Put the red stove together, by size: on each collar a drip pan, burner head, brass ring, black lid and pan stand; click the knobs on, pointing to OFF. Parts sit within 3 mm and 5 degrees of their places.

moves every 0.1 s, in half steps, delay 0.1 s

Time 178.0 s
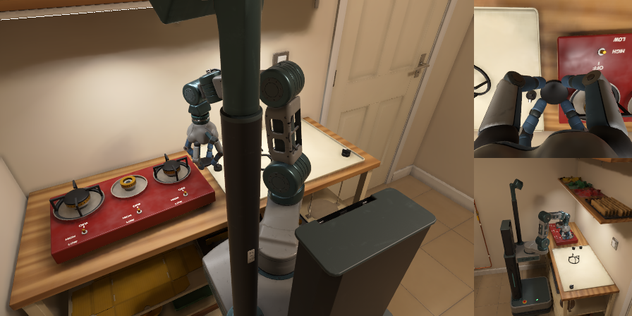C534 R466644462500600500405500531047t500469656i535500657m500535657r469500656e524561423

R375464466
R373474467
R373482467
R372490465
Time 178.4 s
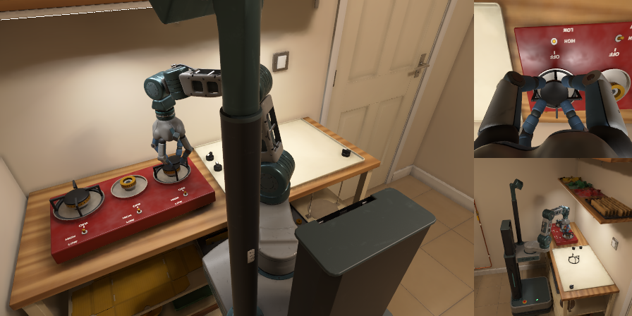C534 R437636454501600500405501531047t500469656i535500657m500535657r469500656e505562426

R373498467
R380510469e398534503
R394522471
R419532478
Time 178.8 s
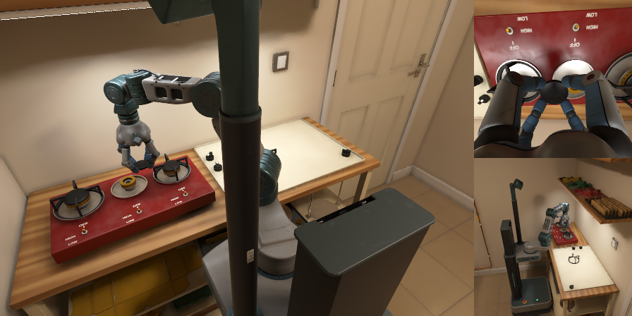C534 R414636448501600500405501531047t500469656i535500657m500535657r469500656e482568427

R439538485
R465538493
R485532496
R496518498
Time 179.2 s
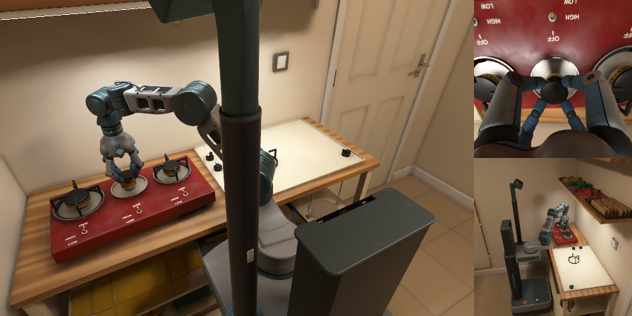C534 R400644444501600500405501531047t500469656i535500657m500535657r469500656e470573426

hold
hold
hold
hold
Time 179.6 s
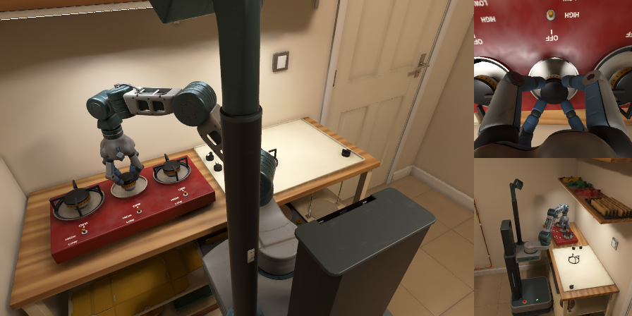C534 R399646444500600500405500531047t500469656i535500657m500535657r469500656e469574426

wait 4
R501502502
R501506502
R500510500
R502512499
R502512499
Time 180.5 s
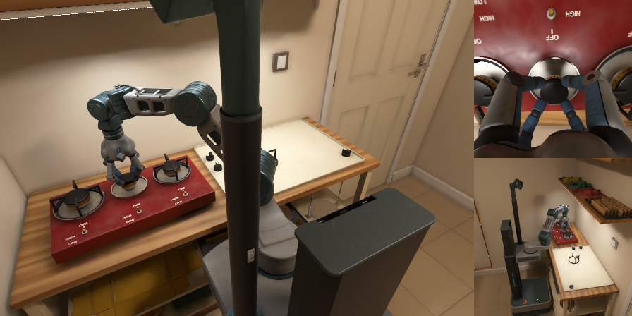C534 R400647444500600500405500531047t500469656i535500657m500535657r469500656e469574426

R500510500
hold
hold
hold
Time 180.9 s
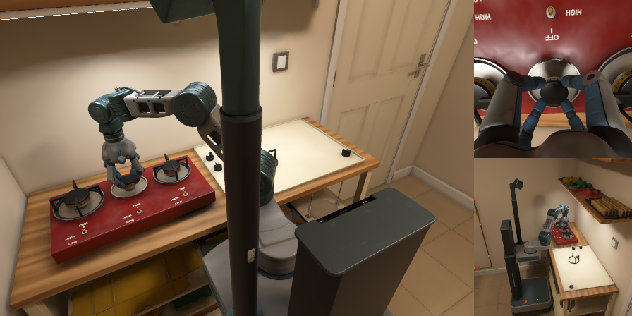C534 R400649444500600500405500531047t500469656i535500657m500535657r469500656e469574426

hold
R501500502t500513495i478500491m500477491r519500492
Rt500506498i490500497m500490497r508500497
R500498500t500499500i501500500m500501500r499500500
Rt500497500i503500500m500503500r497500500
Rt500496500i504500500m500504500r496500500
R500500500t500489500i510500500m500510500r489500500
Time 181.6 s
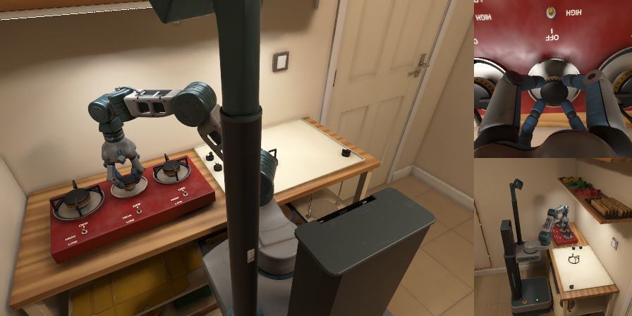C534 R400649444500600500405500531051t500467657i537500657m500537657r466500656e469574427

Rt500489501i508500501m500508501r490500501
Ri505500500m500505500
Ri501500500m500501500
R504488502500502500500t500489500i511500500m500511500r487500500
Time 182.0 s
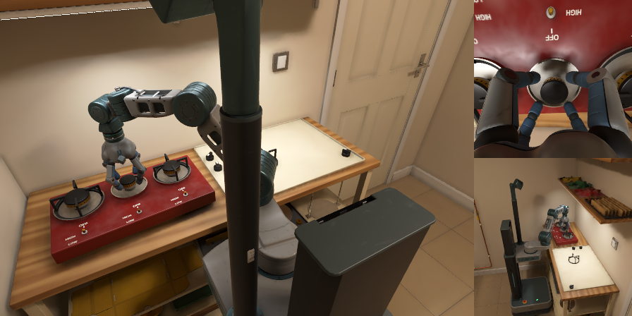C534 R400649444500600500405500531071t500455657i545500657m500545657r456500657e469574427

R511466504500508500500t500477500i523500500m500523500r476500500
R532452513500512500500t500475500i525500500m500525500r474500500
R562452526500514500500
R590462541500516500500
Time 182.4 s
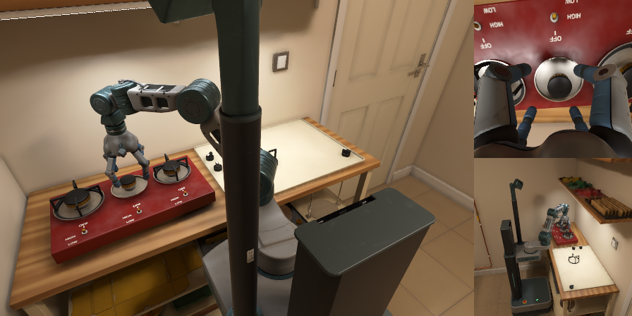C534 R402643445500600500406500535109t500435658i563500658m500563658r437500658e472572426

R607474548500518500500
R614486550500518500500
R614494550500520500500i501500500
R614498550499520498500
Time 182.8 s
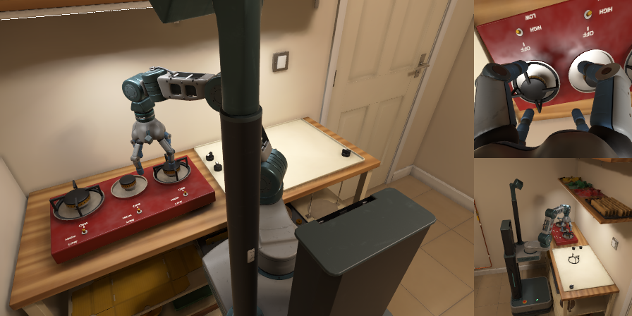C534 R426637456499600501412499548124t500428657i571500657m500571657r428500657e491566428

R615500552499520498500
R615504552499522498500
R617506550499522498500
R614508550499522498500e572496497
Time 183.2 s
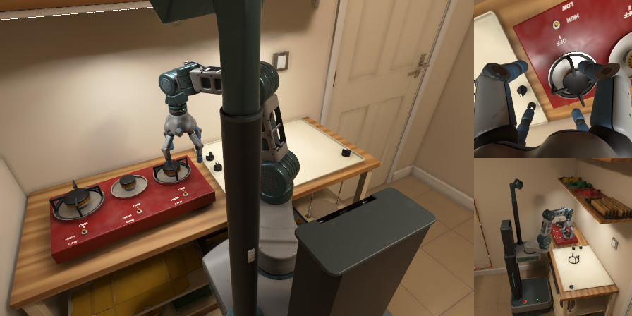C534 R447637465499600500420499559124t500428657i572500657m500571657r428500657e509562428

R614510550502522499500e568498497
R615514552502522499500
R614516550500522500500
R612518551499522498500
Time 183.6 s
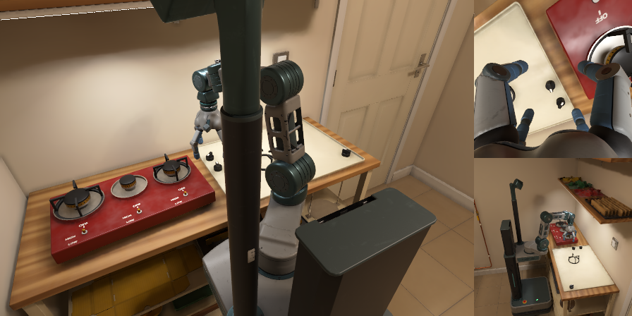C534 R475640477499600500431499573124t500428657i572500657m500571657r428500657e524561427

R614518550499520498500
R614520550500520500500
R611524550502518499500
R607526548502518499500
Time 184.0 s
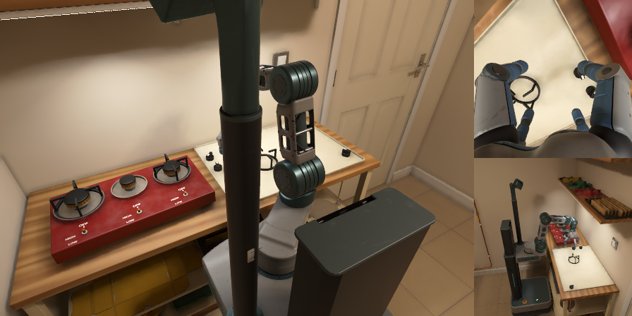C534 R499644488499600500443500582124t500428657i572500657m500571657r428500657e533561427

R596528543502516499500
R582528537502516499500
R566526528500514500500
R548526522500510500500
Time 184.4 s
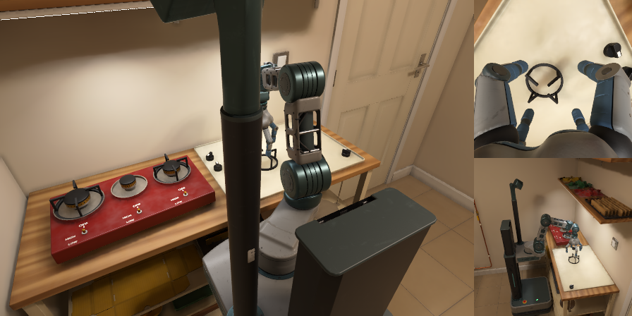C534 R518650496499600500453500588124t500428657i572500657m500571657r428500657e538562430

R531524515
R515518507502502499500
hold
hold
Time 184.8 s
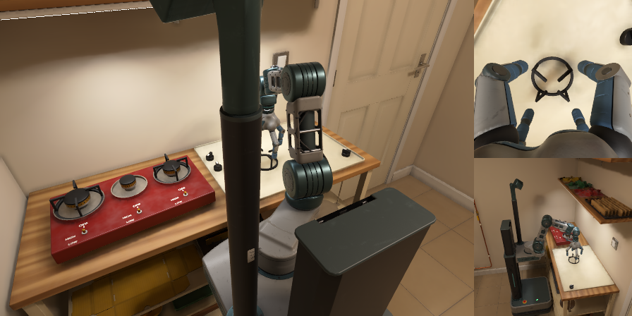C534 R524655499499600500456500590124t500428657i572500657m500571657r428500657e540564433

hold
hold
R500518500
R501536502
R501544502
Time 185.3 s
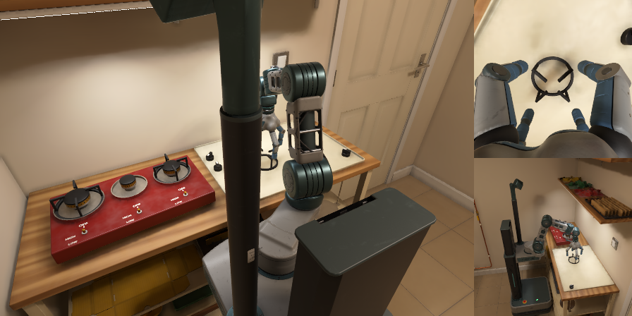C534 R524656499499600500456499590124t500428657i572500657m500571657r428500657e540564433

R500540500i499500500m500499500r501500500
R500532500t500510501i485500501m500485501r515500501
R500524500t500503500i497500500m500498500r503500500
R500512500t500514499i479500499m500479499r521500499
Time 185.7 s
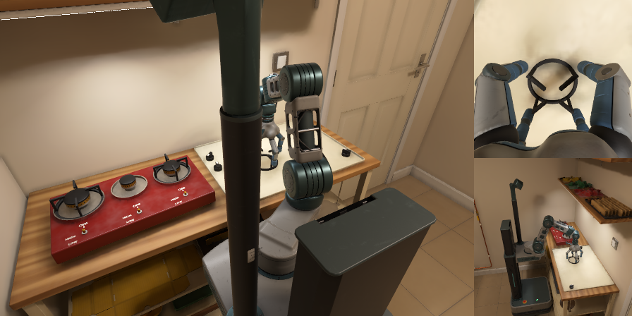C534 R524663499500600500456500590124t500428657i571500657m500571657r429500657e539565437

Rt500498499i504500499m500505499r495500499
Rt500496500i505500500
Rt500508500i489500499m500489499r511500499
Rt500530497i458500493m500457492r543500493
